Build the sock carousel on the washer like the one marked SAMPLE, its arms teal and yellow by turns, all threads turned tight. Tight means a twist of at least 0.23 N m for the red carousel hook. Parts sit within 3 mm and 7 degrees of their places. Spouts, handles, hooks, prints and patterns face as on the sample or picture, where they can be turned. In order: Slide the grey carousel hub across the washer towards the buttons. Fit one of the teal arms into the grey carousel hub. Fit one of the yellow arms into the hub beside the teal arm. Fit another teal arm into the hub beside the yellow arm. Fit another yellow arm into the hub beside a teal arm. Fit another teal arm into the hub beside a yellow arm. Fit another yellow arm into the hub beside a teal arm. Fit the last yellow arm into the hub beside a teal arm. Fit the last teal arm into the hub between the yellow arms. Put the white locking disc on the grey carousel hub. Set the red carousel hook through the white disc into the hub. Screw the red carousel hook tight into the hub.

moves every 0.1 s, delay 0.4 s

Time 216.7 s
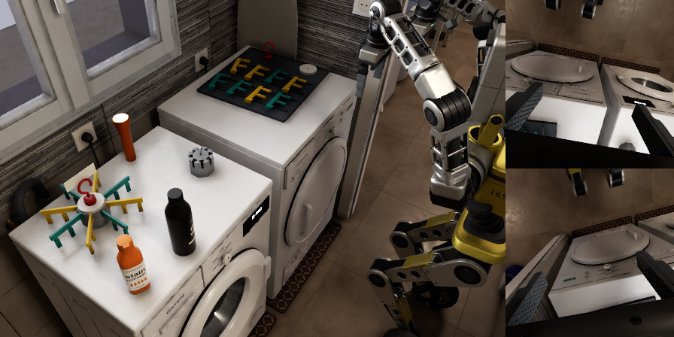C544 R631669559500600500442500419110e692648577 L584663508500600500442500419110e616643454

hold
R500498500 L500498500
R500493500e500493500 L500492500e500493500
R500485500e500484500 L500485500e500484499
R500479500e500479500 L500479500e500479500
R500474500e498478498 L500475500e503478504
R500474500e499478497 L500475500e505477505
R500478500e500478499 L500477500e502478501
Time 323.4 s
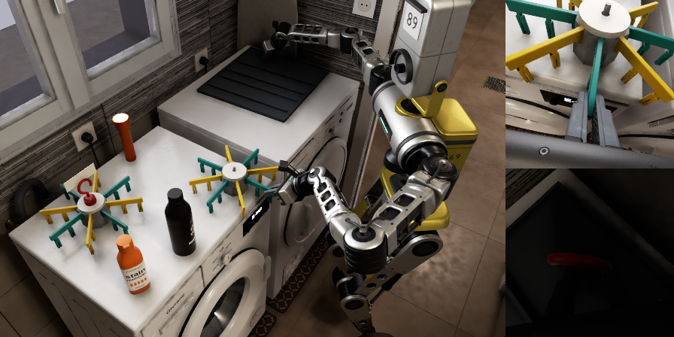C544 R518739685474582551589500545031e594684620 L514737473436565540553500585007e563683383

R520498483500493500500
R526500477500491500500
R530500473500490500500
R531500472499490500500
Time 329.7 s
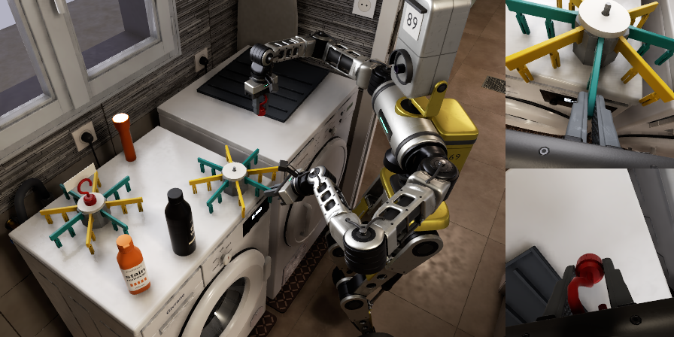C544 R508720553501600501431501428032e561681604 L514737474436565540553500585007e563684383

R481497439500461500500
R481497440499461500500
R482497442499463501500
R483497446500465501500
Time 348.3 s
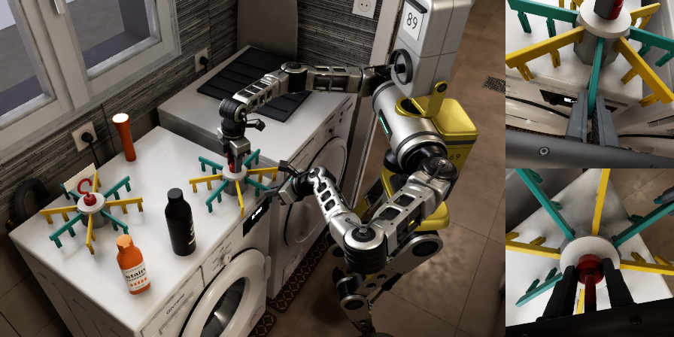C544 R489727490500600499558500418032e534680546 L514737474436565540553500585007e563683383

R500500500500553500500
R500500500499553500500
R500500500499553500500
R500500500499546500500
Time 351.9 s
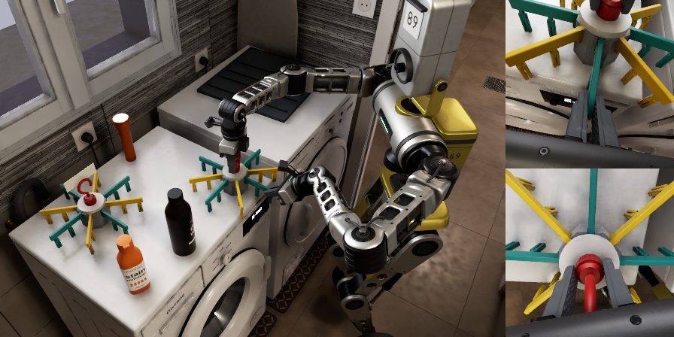C544 R489727490500600500534500594032e534681545 L514737474436565540553500585007e563683383

R500500500500553500500
R500500500500547501500
R500500500500533501500
R500500500500522500500
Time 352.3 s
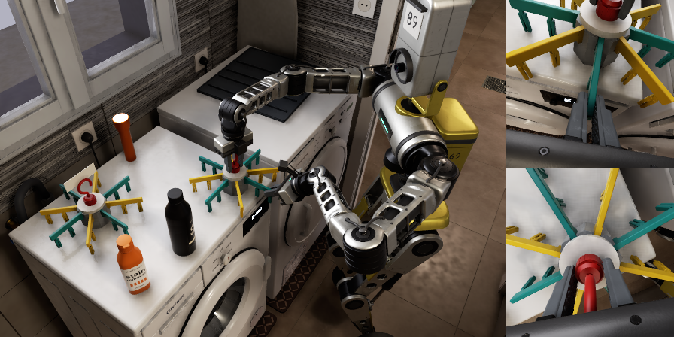C544 R489727490500600500584500555032e534682545 L514737474436565540553500585007e563683383

R500500500500519500500 L500500500
R500500500500519500500
R500500500500518501500
R500500500500514500500
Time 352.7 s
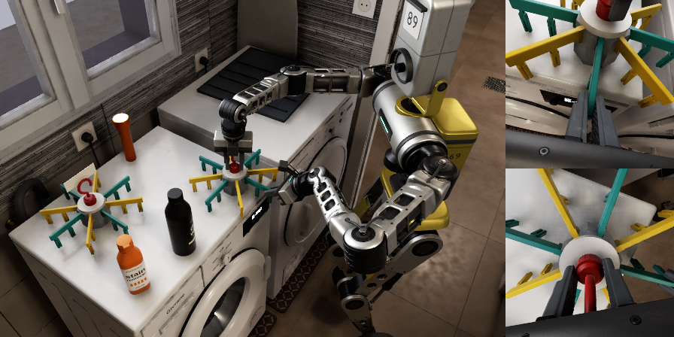C544 R489727490500600500600500493032e534682545 L514737473436565540553500585007e563683383

R499500500500507500500
hold
hold
R500500500500500501527
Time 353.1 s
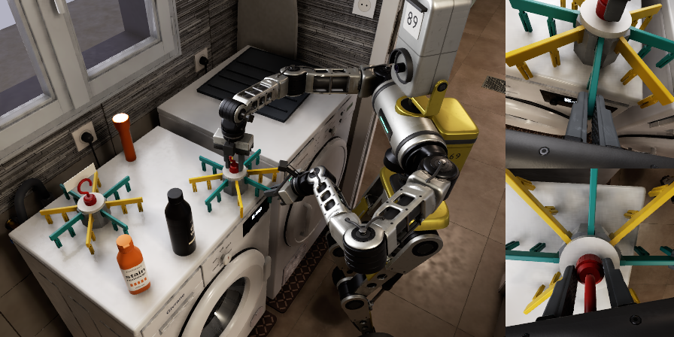C544 R489727490500600500594500466032e534682545 L514737473436565540553500585007e563683383

hold
hold
hold
R500500500500497500500
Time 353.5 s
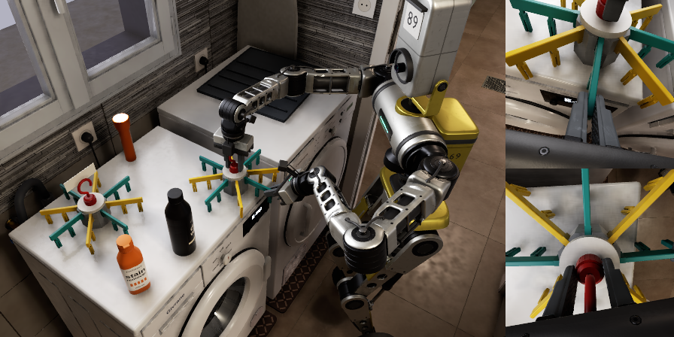C544 R489727490500600500592500460032e534683545 L514737473436565540553500585007e563683383

R499499500500490500500
R499499500500478500500
R500500500501461500500
R500500500501449500500
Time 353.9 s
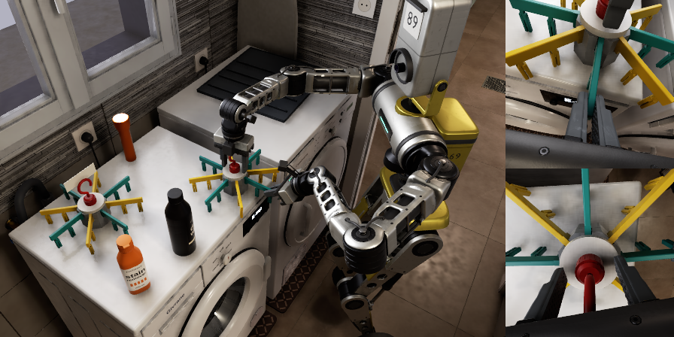C544 R489727490499600500592500460059e534683546 L514737473436565540553500585007e563683383

R500500500500445500500
R500500500500445500500
R500500500500445500500
R500500499500445500500
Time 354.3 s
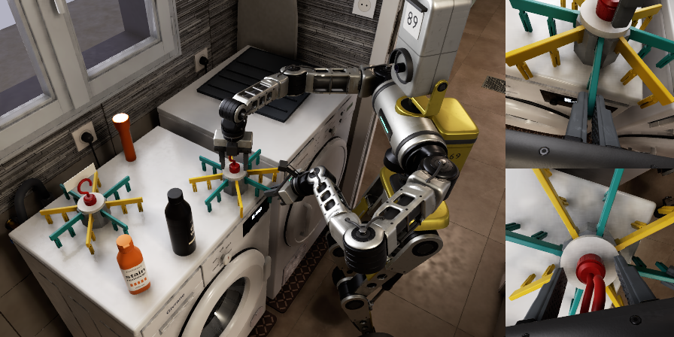C544 R488727490500600500600500492059e534682545 L514737473436565540553500585007e563683383

R500500500500445500500
R500500500500444501500
R500500500500444501500
R500500500500445500500
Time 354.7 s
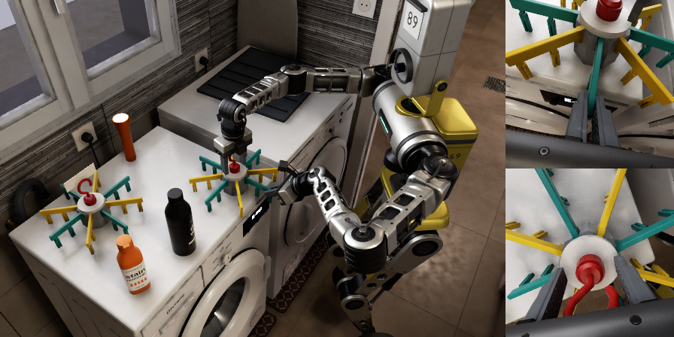C544 R488727490500600500567500574059e534681545 L514737473436565540553500585007e563683383

R500500500501445500500
R500500500500444500500
R501500500500444500500
R500500501500445500500
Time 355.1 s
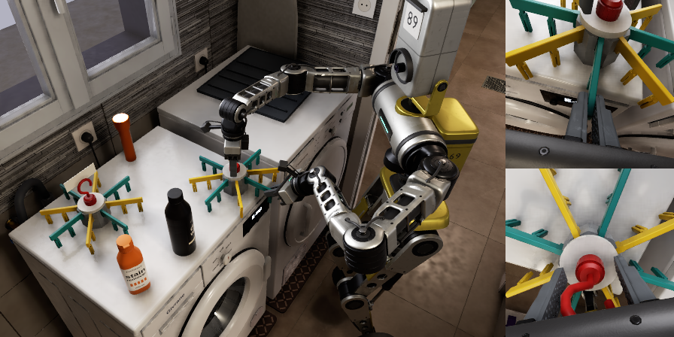C544 R488727490500600500492500600059e534681546 L514737473436565540553500585007e563683383

R500500500500445500500
R500500500500445500500
R500500500500445501500
R500500500500444501500
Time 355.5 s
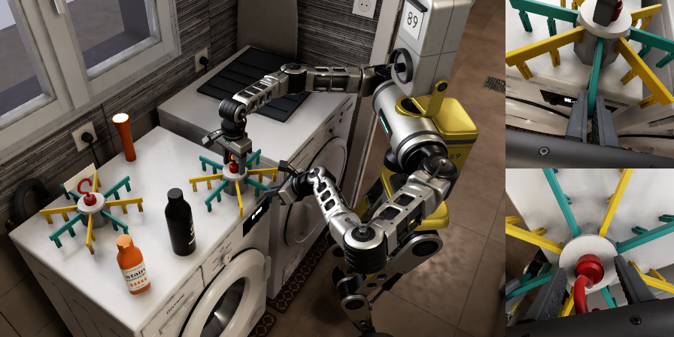C544 R489727490500600500422500562059e534680546 L514737473436565540553500585007e563683383

R500500500500444500500
R500500500500445500500
R500500500500445500500
R500500500501445500500
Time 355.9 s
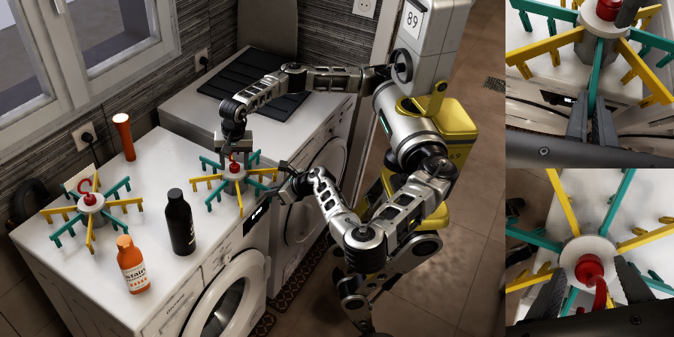C544 R489727490499600500401499486059e534680546 L514737473436565540553500585007e563683383

R500500500501445500500
R500500499500444500500
R500500500500444500500
R500500500500445500500
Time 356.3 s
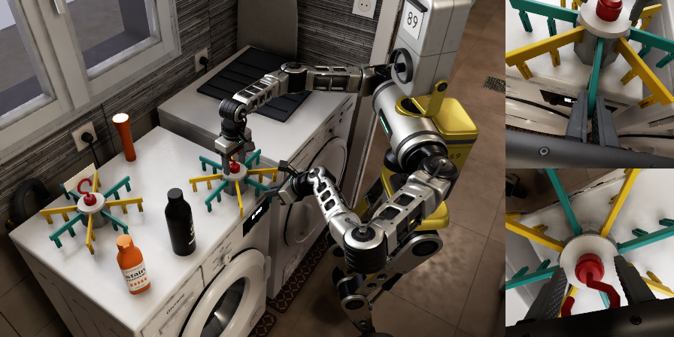C544 R489727490500600500443500418059e534680546 L514737473436565540553500585007e563683383

R500500500500445500500
R500500500500455500500
R500500500500476500500
hold
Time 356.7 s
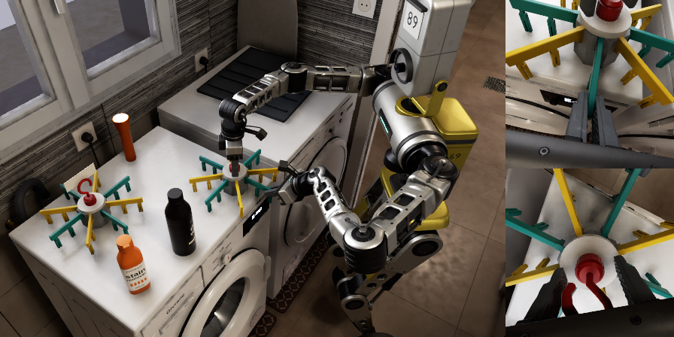C544 R489727490500600500521500402059e534679546 L514737473436565540553500585007e563683383

hold
R500500500500500500460
R500500500500500500460
R500500500500500500460
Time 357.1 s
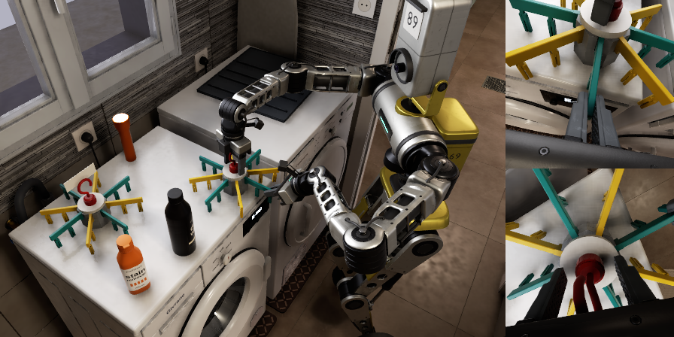C544 R489727490500600500566500425059e534679546 L514737473436565540553500585007e563683383

R500500500500500500468
hold
hold
R500500500500505500500
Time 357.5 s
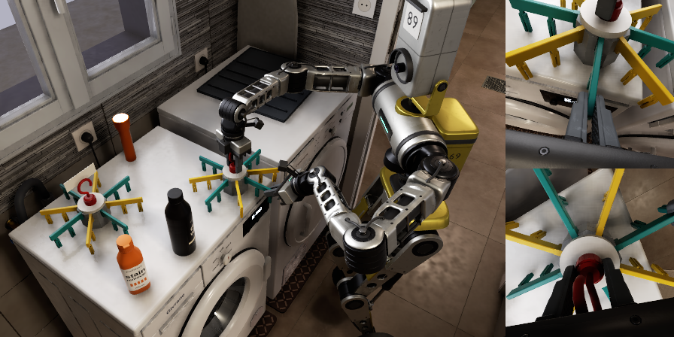C544 R489727490500600500566500425032e534679546 L514737473436565540553500585007e563683383

R500500500500515500500
R500500500500523500500
R500500500500526500500
R500500500500527500500
R500500500500527500500
R500500500500526500500
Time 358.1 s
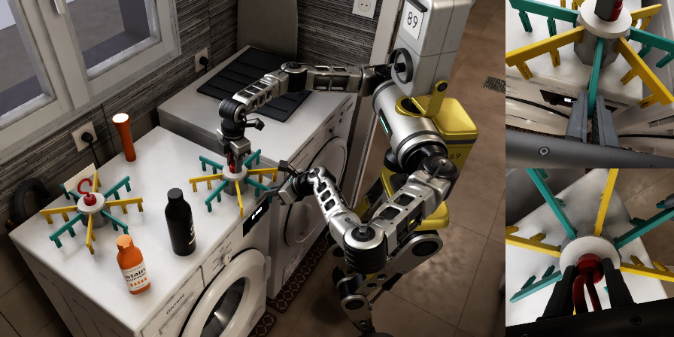C544 R489727490500600500559500419032e534679546 L514737473436565540553500585007e563683383

R500500500500526500500e499504498
R500500500500526500500
R500500500500526500500
R500500500500526500500
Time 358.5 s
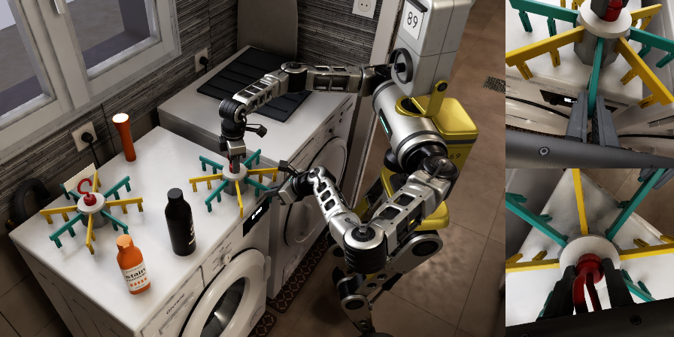C544 R489727490500600500523500403032e534679546 L514737473436565540553500585007e563683383

R500500500500527500500
R500500500500527500500
R500500500500526500500
R500500500500526500500
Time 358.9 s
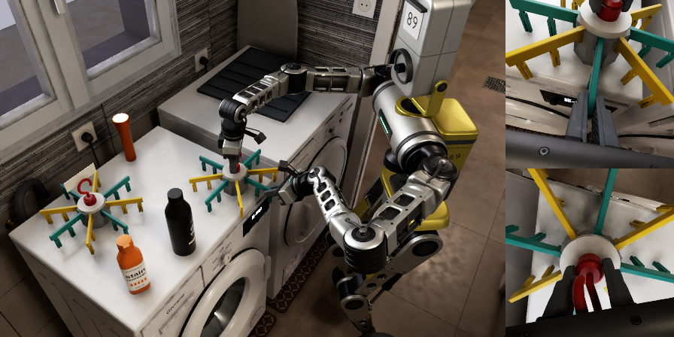C544 R489727490500600500485500401032e534680546 L514737473436565540553500585007e563683383

R500500500500526500500
R500500500500526500500
R500500500500526500500
R500500500500527500500
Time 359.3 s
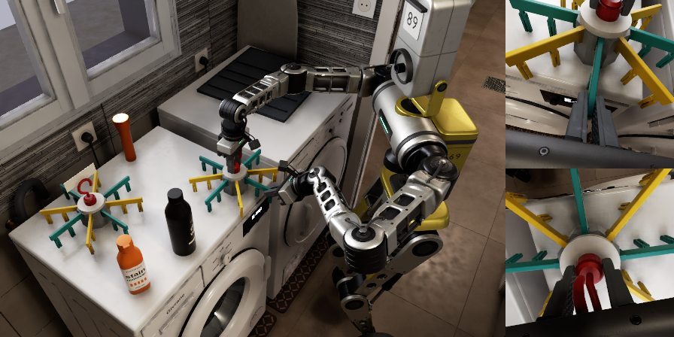C544 R489727490500600500448500414032e534681546 L514737473436565540553500585007e563683383

R500500500499527500500
R499500500499526500500
R499500500500526500500
R499500500500527500500
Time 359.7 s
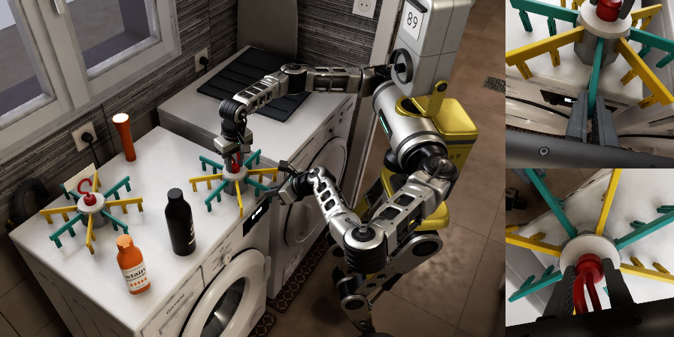C544 R489727490500600500423500436032e534681546 L514737473436565540553500585007e563683383

R499500500499527500500
R500500500499526500500
R500500500499526500500
R499500500499527500500
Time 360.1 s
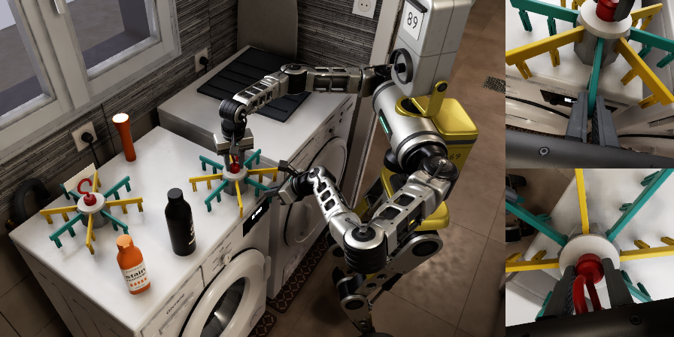C544 R489727490500600500403500475032e534681545 L514737473436565540553500585007e563683383

R499500499499528500500
R499500499499525500500
R500500500500493500500 L500500500500500500500
hold
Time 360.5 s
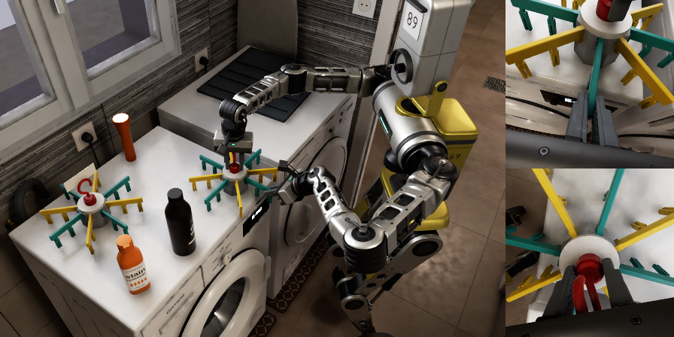C544 R489727490500600500400500508032e534681546 L514737473436566540553500585007e563683383

hold
hold
hold
R500500501500505500500
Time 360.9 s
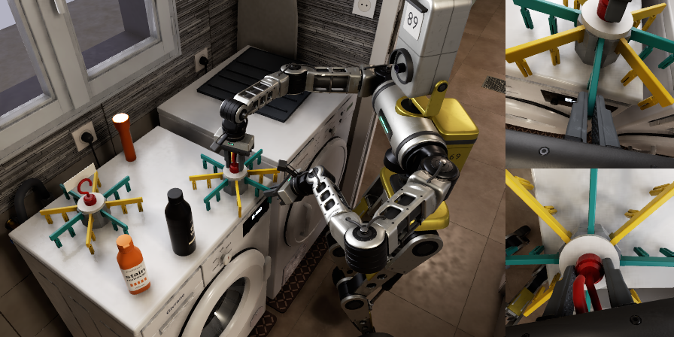C544 R489727490499600500405499530032e534681546 L514737473437566540553500585007e563683383

R500500501500511500500
R500500500500513500500
R500500499500513500500
R500500499500512500500
R499500499499513500500
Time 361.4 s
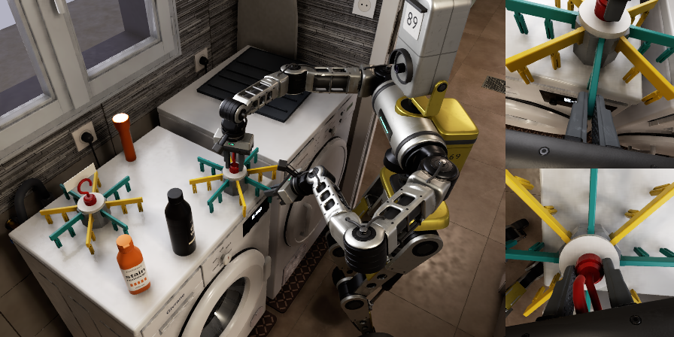C544 R489727490500600500404500528032e534681546 L514737474437566540554500584007e563683383

R498500499499511500500
hold
hold
L500500500500500500500
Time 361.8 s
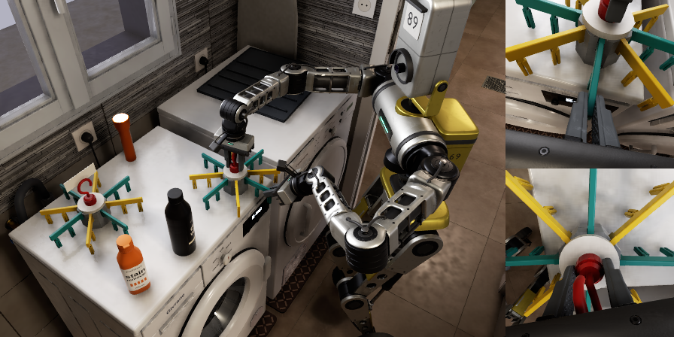C544 R489727490500600501409499540032e534681546 L514736473437566540554500584007e564682382

hold
hold
hold
R498500499499505501527 L501500501500499500523
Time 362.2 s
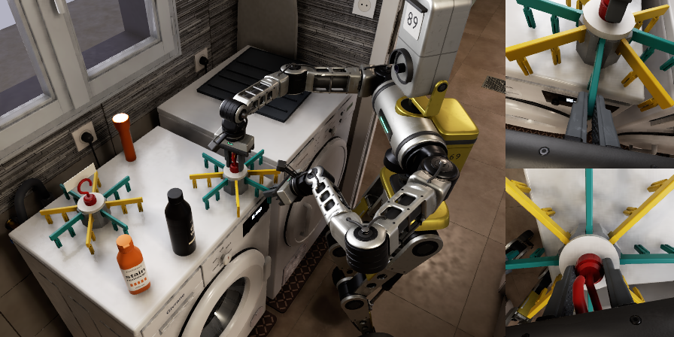C544 R489727490500600501410499544032e534681546 L514736473437566540554500584007e564682382

hold
hold
hold
hold
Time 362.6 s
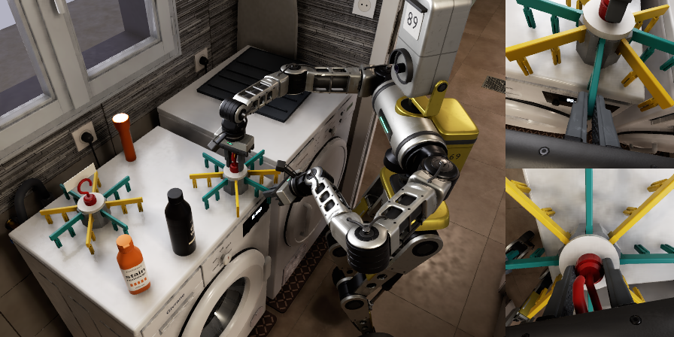C544 R489727490500600501411500545032e534681546 L514736472438567541555500583007e564682382

R500495500 L502498501501499501500
R500487500 L504494500501498501500
R501476499 L507488498
R501467500 L509483495
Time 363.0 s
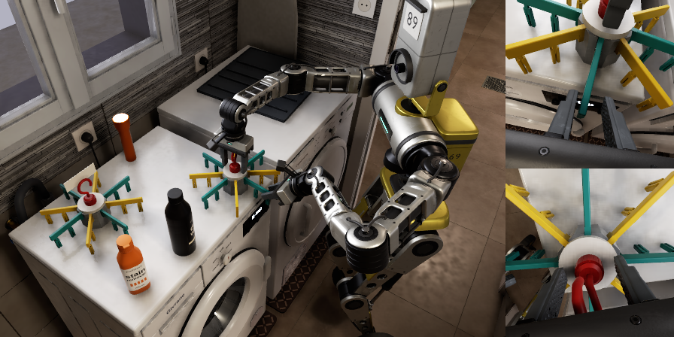C544 R489727490499600500413499549059e534681546 L514736473437567540555500584030e564682382

R500459500 L511478494
R500454500 L511476493
R501455500 L511477493
R501460500 L510479493
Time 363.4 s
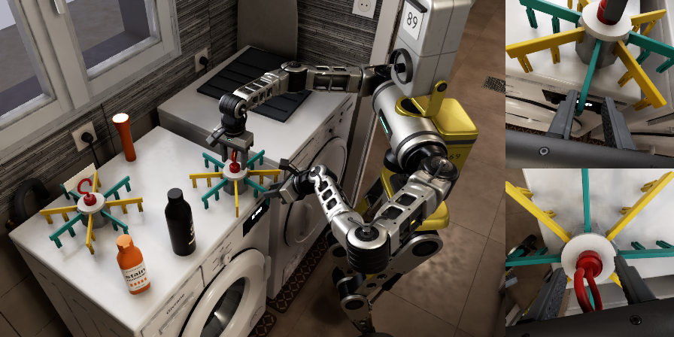C544 R489722490499600500413500549059e534678545 L515734472436566540553500585030e564681382

R500469501e506477491 L508484495
R500479500 L505489497
R499489501 L503494498
R499496500
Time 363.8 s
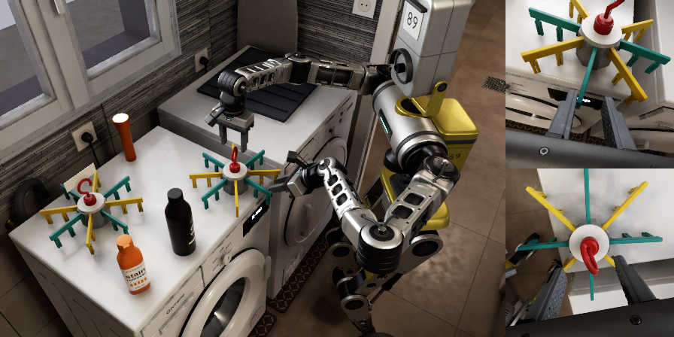C544 R489703490499600500413499549059e535668542 L520724470436566540553500585030e569676378

hold
hold
L497505501500501500500
L495510500500503500500
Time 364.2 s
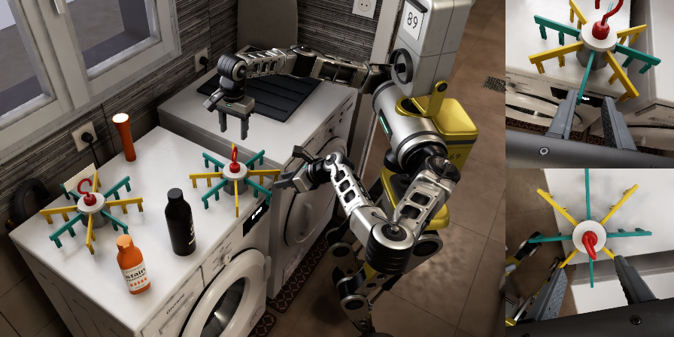C544 R489693490499600500413499549059e537661539 L523719468436566540553500585030e572673376

L491517500500505499500
L489521500500506499500
L488523501500506500500
L488522501500506500500
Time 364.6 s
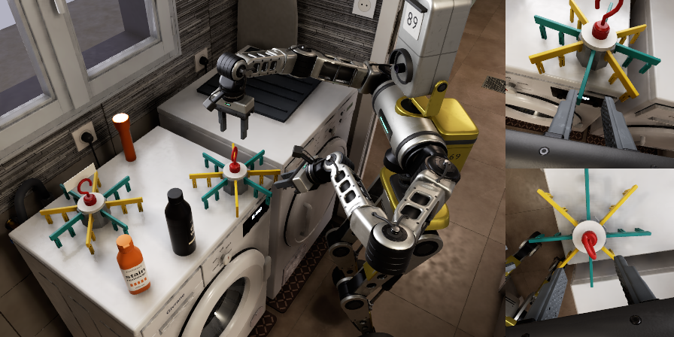C544 R489693490499600500413499549059e537661538 L523719468436566540553500585030e572673376

L489519502500505500500
L490516503500503500500
L491513505
L493510506500501500500
